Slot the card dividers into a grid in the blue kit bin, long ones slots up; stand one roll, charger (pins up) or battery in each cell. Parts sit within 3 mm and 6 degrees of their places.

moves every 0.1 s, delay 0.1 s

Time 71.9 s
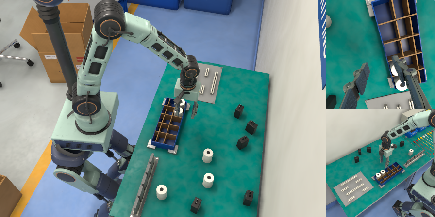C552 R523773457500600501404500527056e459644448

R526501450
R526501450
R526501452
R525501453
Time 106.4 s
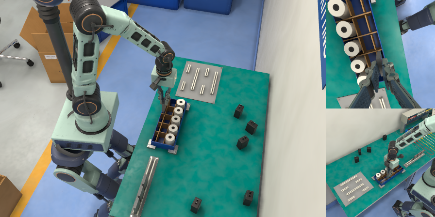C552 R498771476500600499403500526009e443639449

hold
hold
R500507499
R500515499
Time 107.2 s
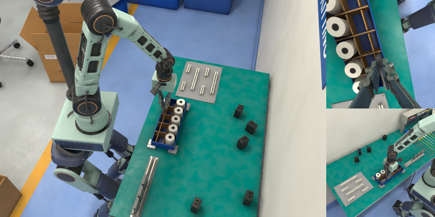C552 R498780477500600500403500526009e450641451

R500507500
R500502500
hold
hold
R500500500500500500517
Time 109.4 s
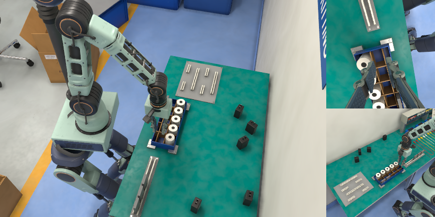C552 R492773435500600502403500526026e434638442

R488502448
R488502448
R487502449
R486502450
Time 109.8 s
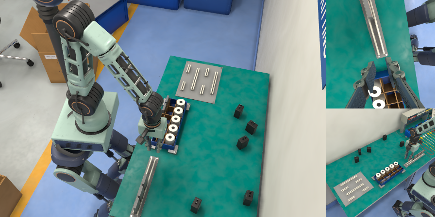C552 R487773413500600502403500526026e434638439

R485501449
R484501450
R486502458
R490502470
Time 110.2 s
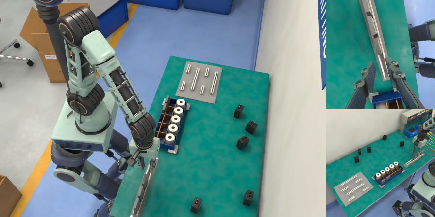C552 R481774393500600502403500526026e438639434

R494501482
R497500492
hold
R501500500499501500500
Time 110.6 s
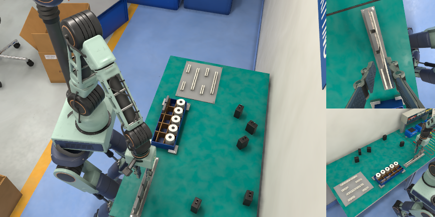C552 R478774386500600501403500526026e441640431

hold
R500500500
R500505500
R500514500
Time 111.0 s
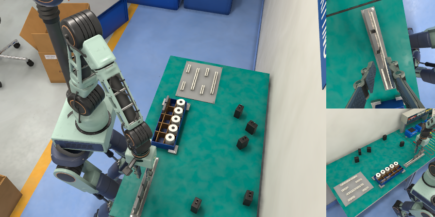C552 R479774386500600500404500527026e440640431

R500520500
R500521500
R500515501
R500507501
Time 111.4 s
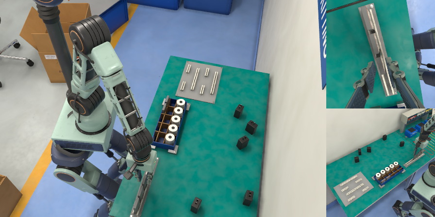C552 R479782386500600500404500527026e447641428

hold
hold
hold
R500500500500500500474
hold
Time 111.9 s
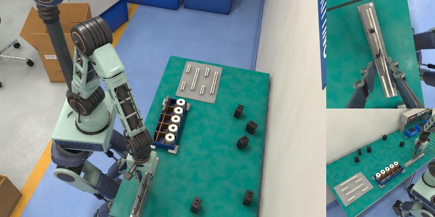C552 R479783386500600500404500527026e448642427

hold
hold
hold
hold
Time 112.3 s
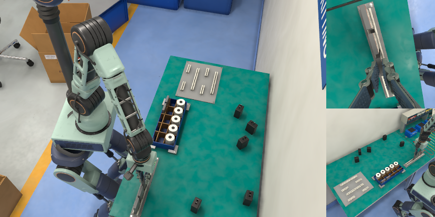C552 R479783386500600500404500527009e448642427

R500493499
R500482499
R503474507
R507474521
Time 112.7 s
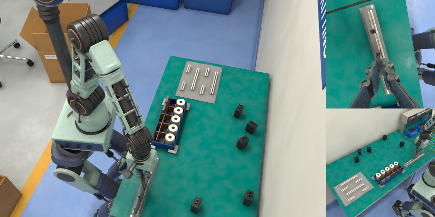C552 R479778386500600500404500527009e445641429

R512480534
R515489544
R516496549
R515499552
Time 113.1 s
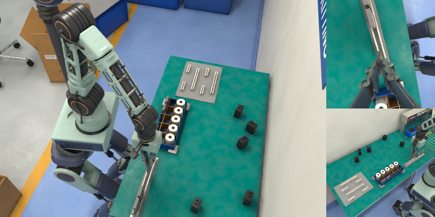C552 R484771402500600499404500527009e435638437

R514500552
R512500552
R512500553
R511500553
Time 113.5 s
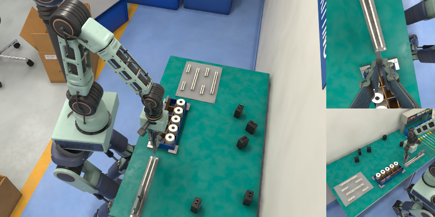C552 R490771424500600499404500527009e431638441

R510501552502499499500
R509501553
R507500554
R506500553
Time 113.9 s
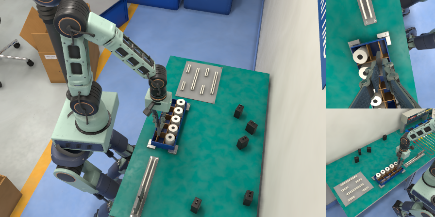C552 R493771447501600499403501526009e432638443

R505500545
R504500533
R502500519
R501500508
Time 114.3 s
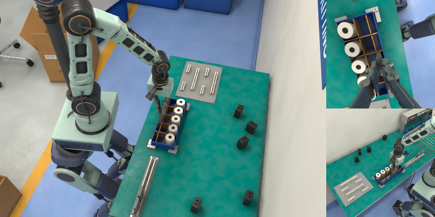C552 R495771464501600499403501526009e436638446

hold
hold
hold
R500507500
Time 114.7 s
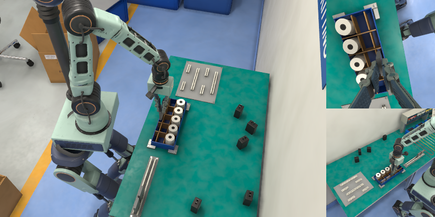C552 R495771465501600500403501526009e436638446

R500515500500500501500
R500522500
R501524500
R500520500
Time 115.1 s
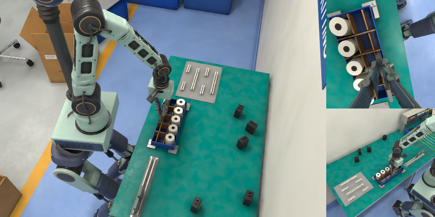C552 R495778465499600500403499526009e443639447

R500514500
R500507500
hold
hold
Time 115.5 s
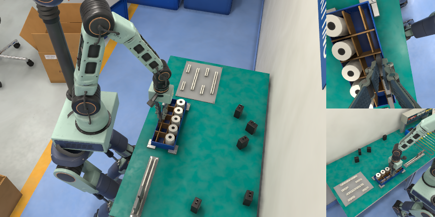C552 R495783465500600500403500526009e449641448

R500501500500500500517
hold
hold
hold
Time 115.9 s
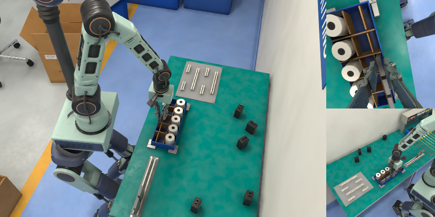C552 R495783465500600500403500526023e449641448

hold
hold
R500490500
R500473500
R499469489
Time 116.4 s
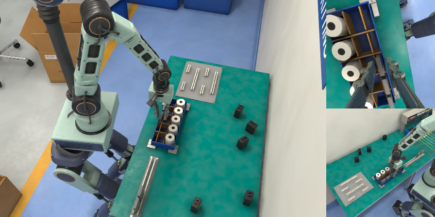C552 R495782465499600500403499526026e448640447

R499479470
R498490455500500500500
R496497449
R494500448
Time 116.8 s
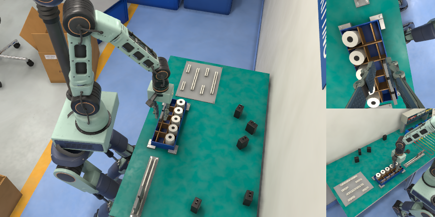C552 R495773456500600500403500526026e436638444

R494501447
R493502447
R491502448
R490502448
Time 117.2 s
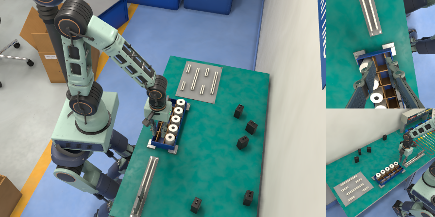C552 R492772431500600502403500526026e434638441

R489501448
R487502448
R486502448
R485502449
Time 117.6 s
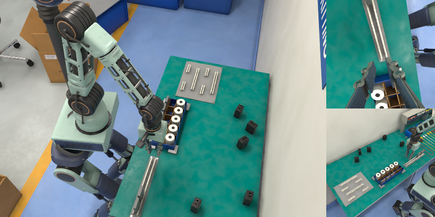C552 R487773409500600502403500526026e436638438

R484501449
R483502451
R482502452
R484501459
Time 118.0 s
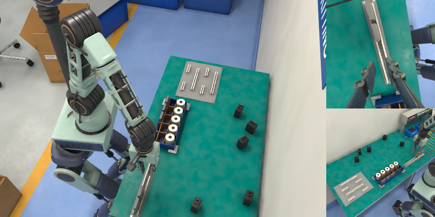C552 R481773388501600502403500526026e441640432

R488501471
R493501483
hold
R500500498499501500500
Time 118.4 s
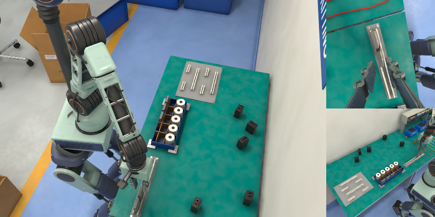C552 R475774375500600501403500526026e444641426

R500500500
hold
R500505500
R500514500
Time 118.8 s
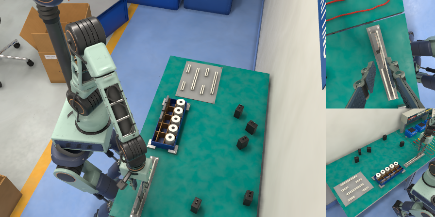C552 R475774374500600500404500527026e444641426

R500520500
R500521500
R500516500
R500507500499500500500e502502495
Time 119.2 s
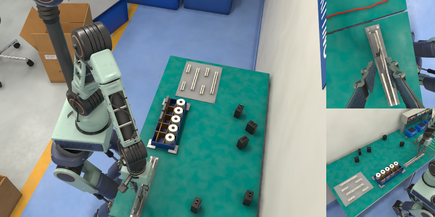C552 R475780374500600501404500527026e449643422

Re498500498
hold
hold
R500500500500500500474
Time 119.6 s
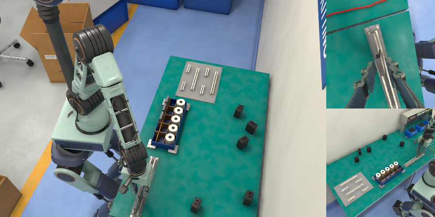C552 R475783374500600500404500527026e449644421

hold
hold
hold
hold
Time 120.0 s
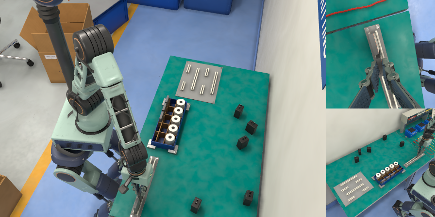C552 R475783374500600500404500527010e449644421

hold
R500493500
R500482500
R504474507
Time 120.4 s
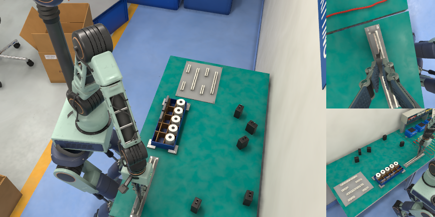C552 R475782374500600500404500527009e449643422

R510474519
R516480532
R520489542
R520496548
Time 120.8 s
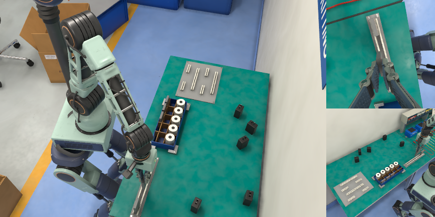C552 R479772382500600499404500527009e441640430

R519499550
R517500551
R514500551
R512500553
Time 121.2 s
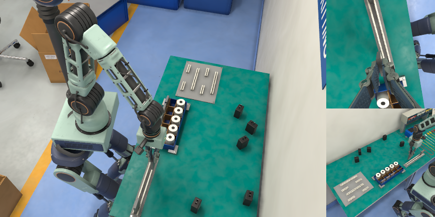C552 R488771406500600499404500527009e436638437

R510500553
R508500553
R505500553
R503500554
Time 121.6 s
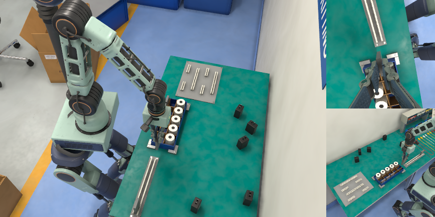C552 R492771428500600498404500527009e433638441

R501500553502500500500
R499500546
R499500532
R499500519
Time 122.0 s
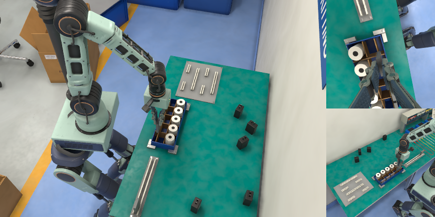C552 R492771449500600499404500527009e431637444

hold
hold
hold
R501507500
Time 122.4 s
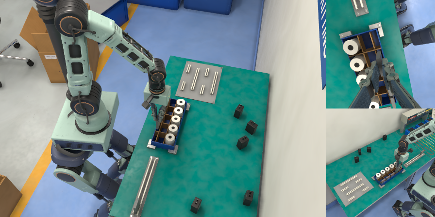C552 R492771452500600500404500527009e432638444

R501515500
R500522500
R500524501
R500520501
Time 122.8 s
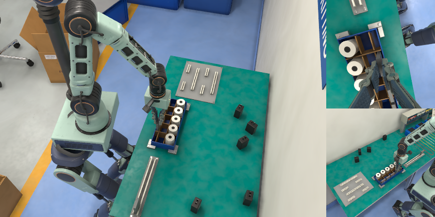C552 R492777452500600500404500527009e438638444

R500514500
R499507500
hold
hold
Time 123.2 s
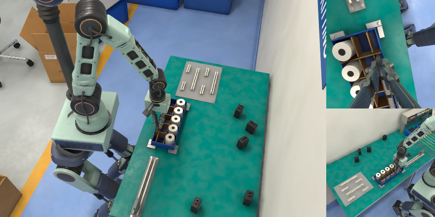C552 R492783452500600500404500527009e445640444

R500501500500500500515
hold
hold
hold
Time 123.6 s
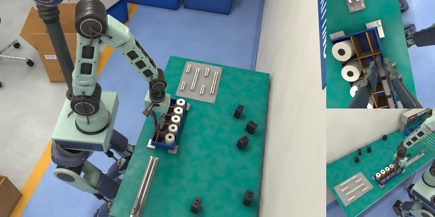C552 R492783452500600500404500527023e445640445

hold
hold
R501490500
R501473499
R508469492
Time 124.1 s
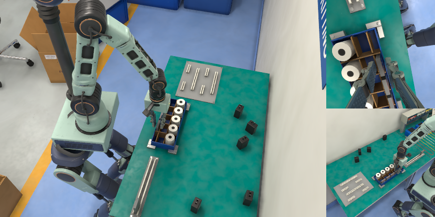C552 R492782452500600500404500527024e444639444

R522478479500500499500
R534490468500500499500
R539496463500501499500
R539500462499501498500
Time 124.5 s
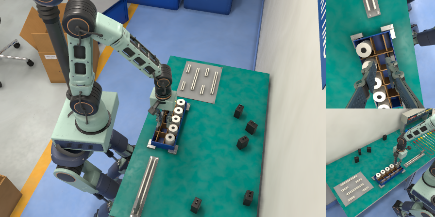C552 R500772444501600500404501527024e439638443

R539501462499501497500
R539500462499501497500
R539500462499501497500
R540500462
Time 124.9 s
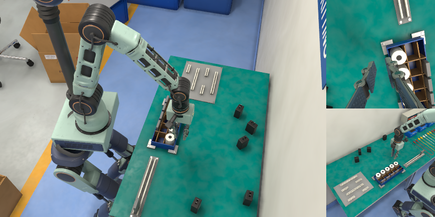C552 R517772428504600500404504528024e452641439

R540501462499501497500e527513483
R539501463498501497500e525514482
R539500463498501497500
R539500464499501497500
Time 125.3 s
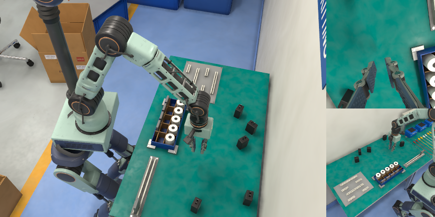C552 R534772412507600499405507529024e464647431

R540500462499501497500
R539500462499501497500
R539500462499501497500
R539500463499501497500
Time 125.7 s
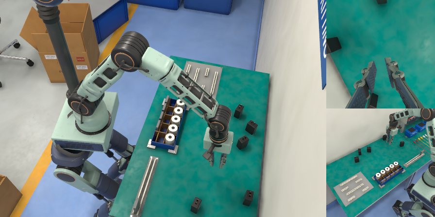C552 R549772398509600498405509530024e476656424

R540500463499501497500
R539501463499501497500
R538501463499501497500
R532501469499500497500
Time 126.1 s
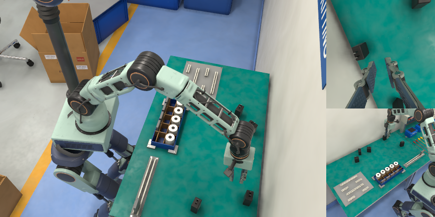C552 R569772380512599497406513532024e487668416

R524500478
R514499487
R506500494
hold
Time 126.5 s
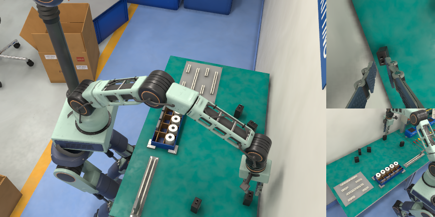C552 R579772370514599496406515532024e494679410

hold
hold
hold
R499507502501501502497
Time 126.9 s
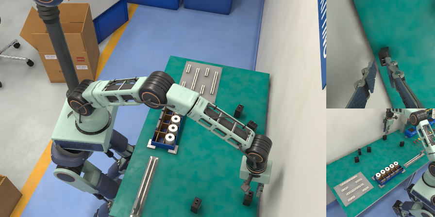C552 R580772369515599496406515532024e494680410

R498514503501502504497
R499518503501501504500
R500516501
R500509500
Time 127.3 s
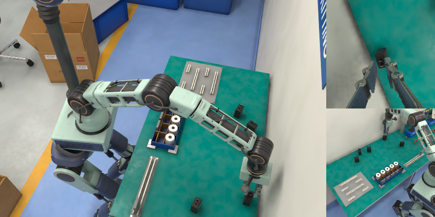C552 R579776370511599497406512533021e496683410

hold
R500500500
hold
R500500500500500500479
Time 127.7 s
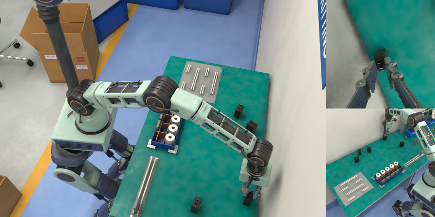C552 R579779370510599497406511533021e497684409

hold
hold
hold
hold
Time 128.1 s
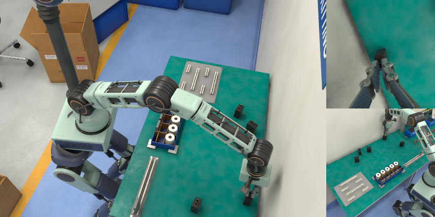C552 R579779370510599497406511533007e497684409

hold
R500499499
R500491499
R499480500
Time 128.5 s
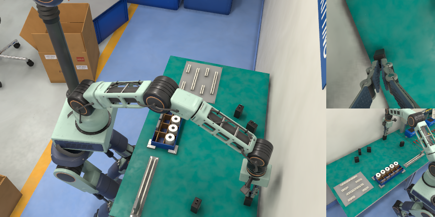C552 R579779370510599497406511533006e497684409

R495466502
R492461503
R494473502
hold
